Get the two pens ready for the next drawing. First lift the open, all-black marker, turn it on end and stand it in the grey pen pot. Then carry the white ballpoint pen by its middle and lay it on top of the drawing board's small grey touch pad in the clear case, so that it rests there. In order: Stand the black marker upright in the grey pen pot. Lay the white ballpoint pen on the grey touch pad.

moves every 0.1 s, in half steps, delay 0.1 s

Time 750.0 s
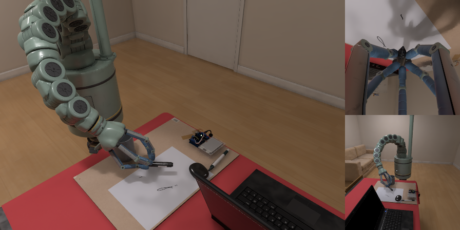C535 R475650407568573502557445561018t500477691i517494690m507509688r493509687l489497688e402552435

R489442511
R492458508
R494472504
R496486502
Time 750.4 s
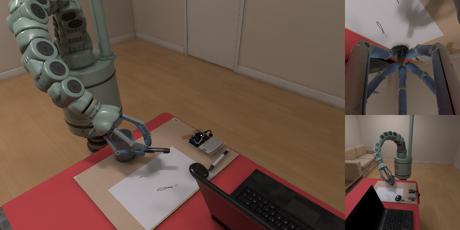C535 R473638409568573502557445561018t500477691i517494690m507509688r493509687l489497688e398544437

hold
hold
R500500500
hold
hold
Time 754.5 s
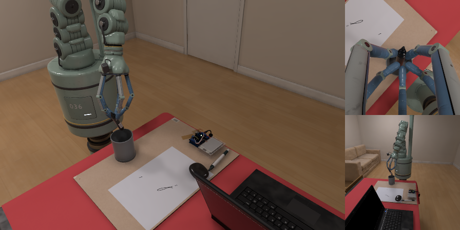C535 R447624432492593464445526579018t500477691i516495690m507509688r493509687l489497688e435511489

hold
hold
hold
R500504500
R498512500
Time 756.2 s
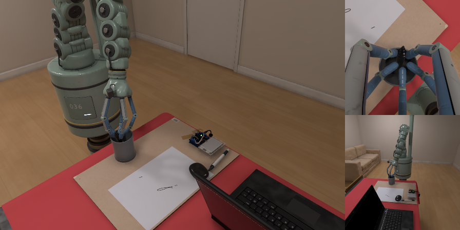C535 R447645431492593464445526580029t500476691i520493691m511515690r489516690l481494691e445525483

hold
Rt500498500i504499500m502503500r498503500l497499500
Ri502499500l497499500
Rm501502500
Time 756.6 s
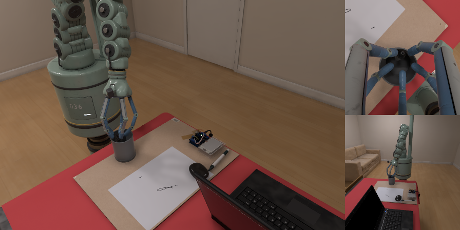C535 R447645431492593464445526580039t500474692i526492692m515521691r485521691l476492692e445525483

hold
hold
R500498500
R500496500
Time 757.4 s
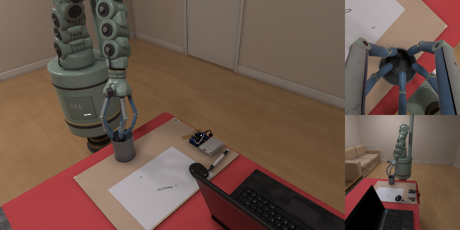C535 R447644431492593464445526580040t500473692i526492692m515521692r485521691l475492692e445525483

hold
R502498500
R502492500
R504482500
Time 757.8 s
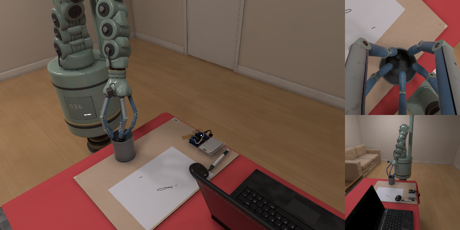C535 R447643431492593464445526580040t500473692i526492692m515521692r485521691l475492692e445524484

R514468497
R526458497498502496500
R536458496495508488500
R544464496495514476500
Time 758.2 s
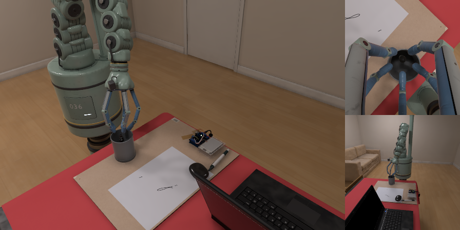C535 R451637431494593463447528580040t500473692i526492692m516521692r485521691l475492692e443520485

R554470493494518470500
R558476493496518468500
R562482493502518466500
R562486493506518466500
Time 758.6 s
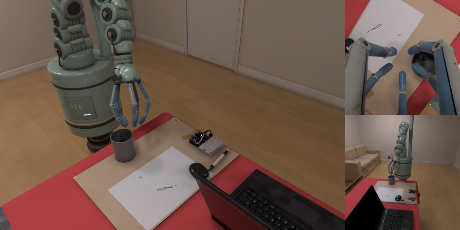C535 R465630429511591461467541585040t500473692i526492692m516521692r485521691l475492692e440516486

R564490491508516466500
R566496491510516465500i499500500
R564498489514514467500
R566498489518514469500
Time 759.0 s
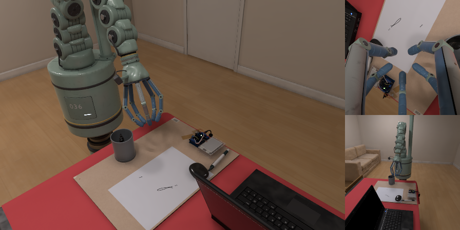C535 R479629428527590466487539591040t500473692i525492692m516521692r485521691l475492692e436516478

R567500487522514469500
R566506489525514473500t500501500l501500500
R566510489527512475500
R566510489529512477500e493538436
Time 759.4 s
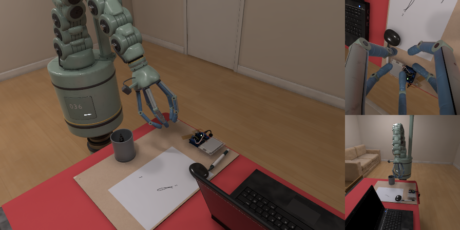C535 R494630427541589478503523597040t500474691i525492692m516521692r485521691l475492692e433521465

R563514485531512480500
R565516487531512484500
R565520487533512486500m500499500
R565524487533512488500i499500500r501499500
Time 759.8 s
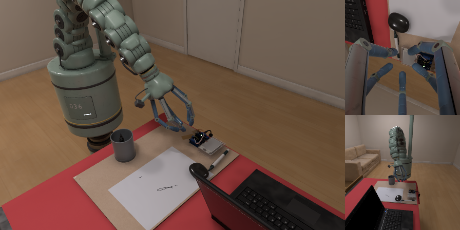C535 R507632425548587492512502599040t500474691i525492692m516521692r485521691l475492692e435528456

R561528485534512492500
R561530485534512496500e567572473
R561534485534512500500e574574468
R560536489532510502500e568580465
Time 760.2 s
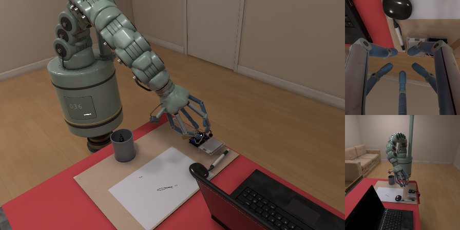C535 R520638423551585511520476595038t500474691i524492692m515521692r485520691l475492692e446543448

R554536491526508503500e552582467
R546536494520506503500e539584472
R540536492516506501500e527584471
R536542494510504499500
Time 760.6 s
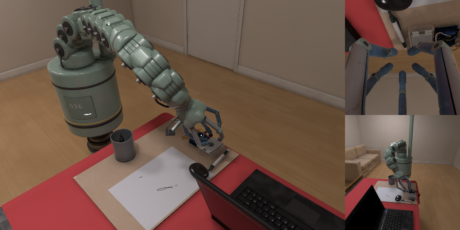C535 R530645422548584524526460588038t500474691i524492692m515521692r485520691l475492692e459561442

R534546494
R526542497
R516530495500502498500
R508516498e500520496
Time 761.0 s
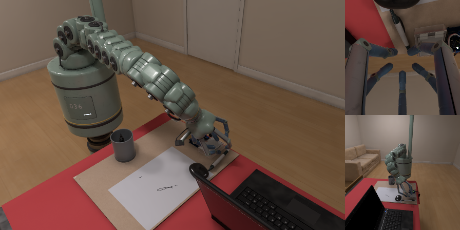C535 R536654422548583527527457586038t500474691i524492692m515521692r485520691l475492692e463581438

Re498498494
hold
hold
hold
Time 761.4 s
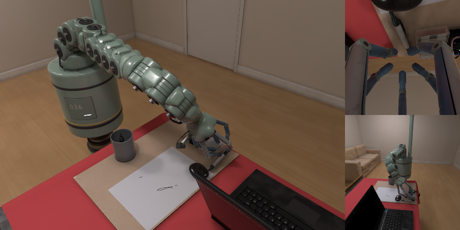C535 R537655422549583527527457586038t500474691i524492692m515521692r485520691l475492692e463581438

hold
hold
R500502500
R500502498
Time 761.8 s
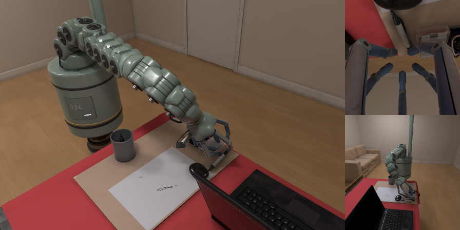C535 R537655422549583526527457586038t500474691i524492692m515521692r485520691l475492692e463581437

hold
hold
hold
R500504500t500501500i497501499m499498500r501499500l503501499
R500512500t500506498i491503497m495494498r504494498l508503497
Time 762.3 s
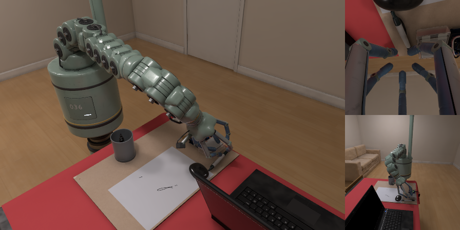C535 R537655422549583527527457586038t500474691i524492692m515521692r485520691l475492692e463582437

R500526500t500502500i497501500m499498500r501499500l502501500
R500536500t500502499i497501499m498497499r502498499l502501499
R500544500t500504499i495501499m497495498r503496499l505502499e496538494
R500546500t500501500i499500500m499499500r500499500l501500500e492558492
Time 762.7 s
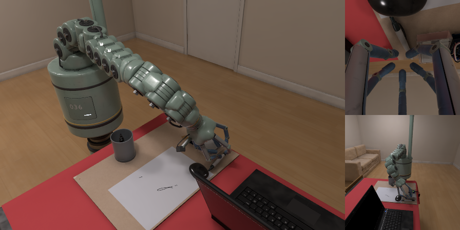C535 R537660422549583527527457586031t500478691i519494691m512517691r487517691l480493691e463585437

R498540500t500503500i495502499m497496499r503496499l505502499e494548496
R502522500t500498502i505498502m503504502r498503502l496499502e496520498
R500510498t500498501e498504500
Re498502500
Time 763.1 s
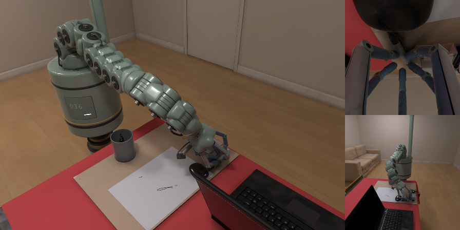C535 R537667422549583527527457586023t500481691i515495690m510514690r490514690l484495690e461594436

R502502502
hold
hold
hold
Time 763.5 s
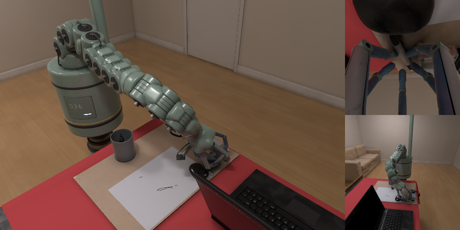C535 R537668422549583526527457586031t500478691i520493692m513518691r488517692l480493692e461594436

R500500500
Rt500502500i498501500m499498500r501499500l501500500
R500498500t500504499i493502498m496495498r504495498l506502498
Rt500502500i498501500m499498500r501498500l502501500e500508502
Rt500502499i497501499m499499499r501498499l502501499
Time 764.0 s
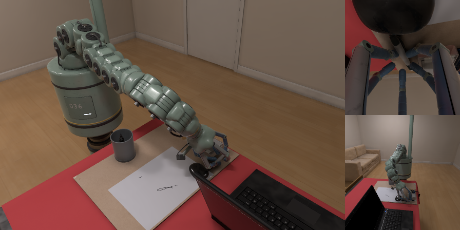C535 R537667422549583526527457586024t500480691i517494691m511515690r490514691l483494691e461594436

R500504500t500505498i493502498m496495498r504495498l506502498e500490498
Rt500504499i495502499m497496499r503496499l505502499
R498502500r502497499
Ri498501499
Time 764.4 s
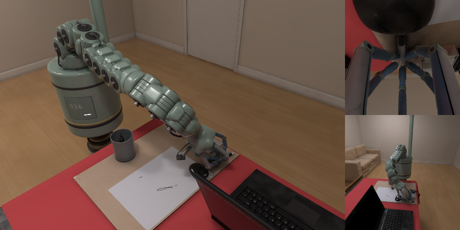C535 R537668421549583526527457586017t500483690i514495690m508511689r492511689l487496689e461593436

hold
hold
R500500500
R500496500
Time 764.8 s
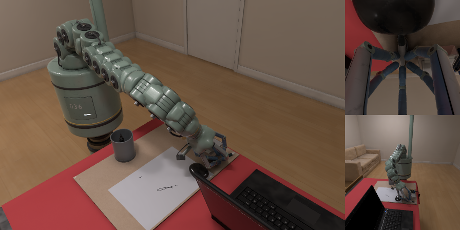C535 R537668422549583526527457586016t500483690i514495690m508511690r493510689l488496690e461593436

R502492500
R502484500
R502476500
R500468502t500502500i497501500m499499500r501499500l501500500
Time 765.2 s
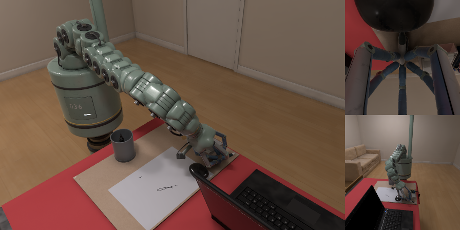C535 R537666422549583526527457586015t500485690i513496690m508511690r493510689l488496690e461590436

R496462506
R496466508t500501501i500500502m500499502r500500502l501500502
R498478504t500502502i499500502m499499502l501500502
Rt500503501i498501501m499498501r501499502l502501501
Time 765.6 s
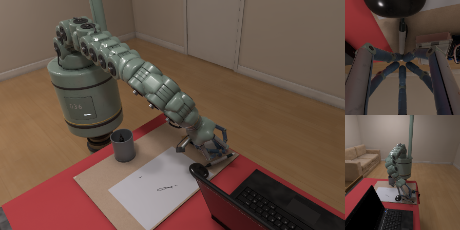C535 R537659423550583526527457586013t500486691i511496691m507510691r493510690l488496691e461579436

R500500500t500505500i496501500m497496500r502497501l505502500
Rt500506500i495502500m497496500r503496500l505502500
Rt500505500m497496500r503495500l505502500
Rt500506500i495502500m496495500r504495500l506502500
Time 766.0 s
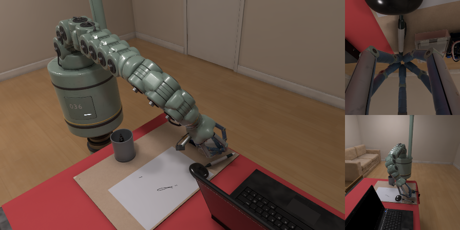C535 R537659423549583526527457586006t500491692i508497692m505507692r494508692l492497692e461579436

Rt500497499i503499499m501502499r499502499l497499499
R500504498502502500500t500493499i507498499m504506499r496505499l493498499
R500508496504504498500t500501499i500500499m500500499r500499499l500500499
R502512496504506498500t500498500i503499500m502503500r498502500l497499500
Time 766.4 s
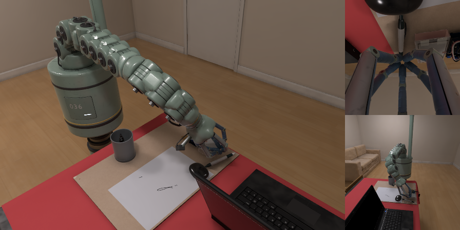C535 R537659422549583527528456585013t500487692i512496692m507510692r493510692l488496692e461581436

R502514496504506498500t500497500i503499500m502503500r498503500l497499500
R502518496504504498500t500490500i509497500m505507500r494508500l491497500
R500520494t500499500i502499500m501501500r499501500l498499500
R500516496502502500500t500496500i504499500m502503500r498503500l496499500
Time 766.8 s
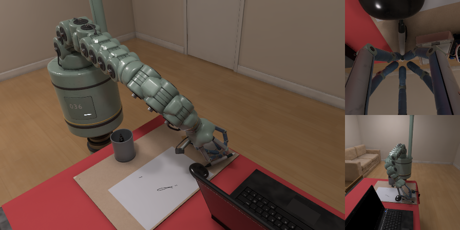C535 R537662422551581528530453583023t500482692i517495692m510514692r489514692l483495692e460586435

R502514498t500496500i503499500m502503500r498503500l496499500
R502518500
R502516500
R502510500
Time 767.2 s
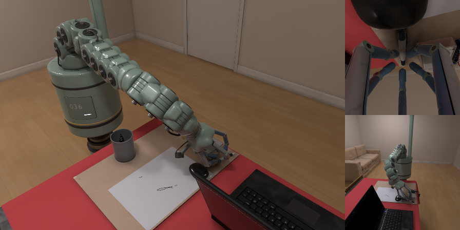C535 R537666421551581528531453583030t500478692i520494692m512517692r487517692l480493692e460591435

R500508500i501500500
hold
hold
hold
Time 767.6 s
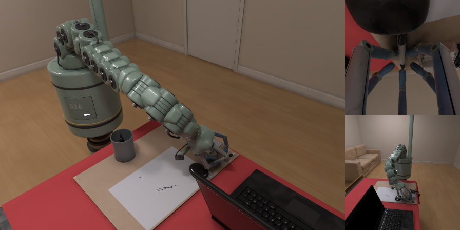C535 R537667422551581528530453583031t500478692i521493692m513517692r487518692l479493692e460592435

hold
hold
R502498500
hold
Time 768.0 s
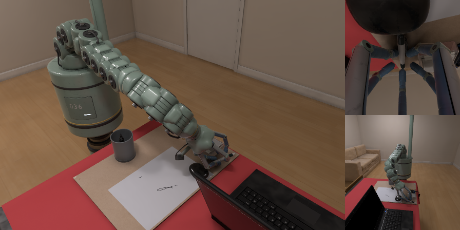C535 R537667421552581528530453583031t500478692i521493692m513517692r487518692l479493692e460592435

R500498500
hold
hold
hold
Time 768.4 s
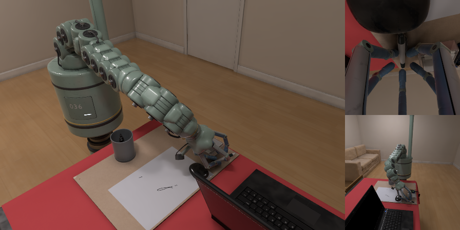C535 R537667422552581528530453583031t500478692i521493692m513517692r487518692l479493692e460591435

R500502498
R502504498t500501499i499500499m499499499r501498499l502501499
Rt500506498i493502497m495493497r505493497l508503497
Rt500503500i498501500m498498500r502497500l503501500
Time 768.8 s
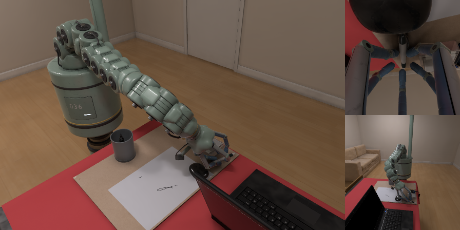C535 R537667421552581527531453583029t500479691i520494691m512517691r488517691l480494691e460595435

R500502502t500501500i498501500m499498500r501498500l502501500e500480500
R498504502t500503499i496501499m497496499r503496499l505501499e502484500
R498504500t500505498i493502497m496494497r505494497l508502497
Ri494502498m496495498
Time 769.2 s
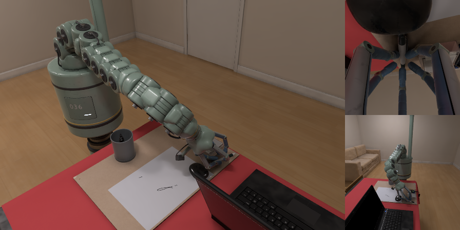C535 R537668421552581528530452583021t500482691i516495690m509513691r491513691l485495691e460593435

R500504500t500502500m499499500r501498500l502501500
Rt500502500m499499500r500499500l501500500e500484498
Re500482498
Re500480498
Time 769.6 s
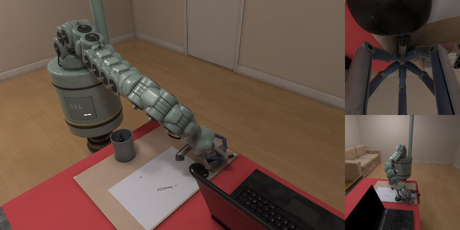C535 R537668421552581527530453583011t500485690i514496689m506508689r494508689l490497689e460595435

Re502482498
R502500500e500486502
R502496502500500500500
R504492502
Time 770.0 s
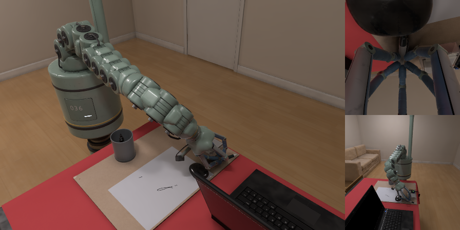C535 R537668421552581527530453583011t500485690i514496689m506508689r494508689l491497689e460593435

R504492504t500503500i497501500m499498500r501498500l502501500
R506482502e502504502
R506474502i497501500e504494504
R504472500t500498501i504499502m502503502r498502502l497499502e502468500
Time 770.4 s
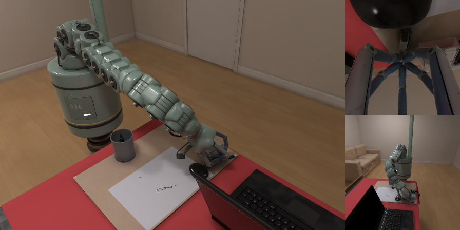C535 R538665422552581527530453583008t500489690i510497689m505507689r495508689l492497689e461593436

R502480500t500501501i500500502m500500502r500500502l500500502
Rt500502501
R500500502t500503501i497501501m498497501r502497501l503501501
Rt500504500i496501500m497496500r503496500l504501500
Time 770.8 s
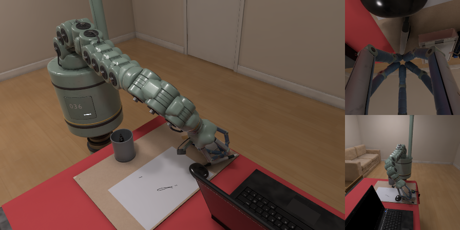C535 R539662422552581527530453583008t500490691i510497691m506508691r494508691l491497691e461589436

Rt500505500i496501500m497496500r503496500l505502500
Rt500505500i495502500m496495499r504494499l506502499
Rt500498500i502499500m502502499r499502499l497499499
Rt500497499l497499499
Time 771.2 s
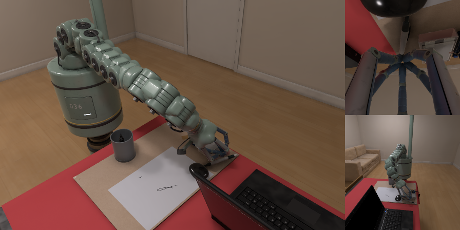C535 R539661422552581527530453583004t500492693i508497693m505507693r495507693l492497693e461589436

R498500500498502502500t500499499i500500499m500501499r500501499l499500499
Rt500496500i503499500m502503500r498503500l496499500
R496502500498502504500i503499500r498503500l497499500
R498506498498502504500t500494500i506498500m504505500r496505500l494498500
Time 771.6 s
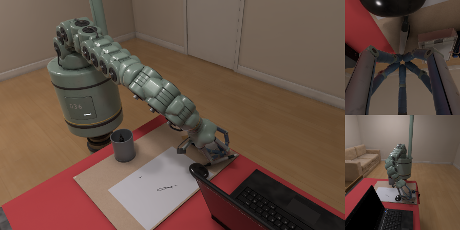C535 R539661422552581527531453583009t500489692i510497692m506509692r494509692l490497692e461585436

R498506500t500498500i502499500m502502500r498502500l498499500
R498508500500502502500t500495500i505498500m503505500r497505500l495498500
R500512498t500497500i503499500m502502500r498502500l497499500
R502512500t500495500i505498500m503504500r497504500l495498500
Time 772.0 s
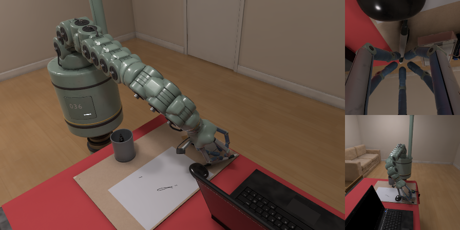C535 R538663421550583525533454583023t500482692i516495692m510514692r490514692l483495692e462586436

R500516500l497499500
R500516500
R500514500
R500512500
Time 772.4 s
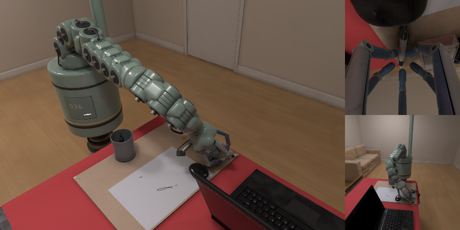C535 R538666422550583525534454582030t500478692i520493692m512517692r488517692l480493692e462589436

R500508500498500500500
hold
R500500500
hold
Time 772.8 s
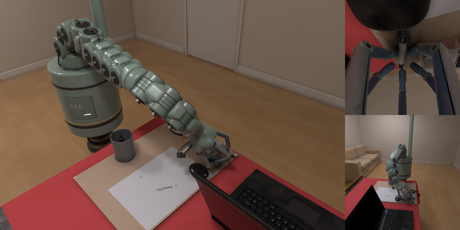C535 R538667421550583525533455583030t500478692i520493692m513517692r487517692l480493692e462589437

hold
hold
hold
hold
